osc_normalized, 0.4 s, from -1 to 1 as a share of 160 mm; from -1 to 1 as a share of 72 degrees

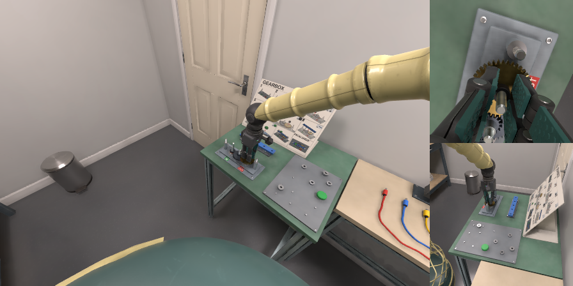R 620 253 69, 0 1 -100, -99 11 0, 18. Camera 115 52 640, 57 45 -69, 63 -78 0

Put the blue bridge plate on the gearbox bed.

[0.000, 0.000, 0.000, 0.000, 0.000, 0.000, 0.21]
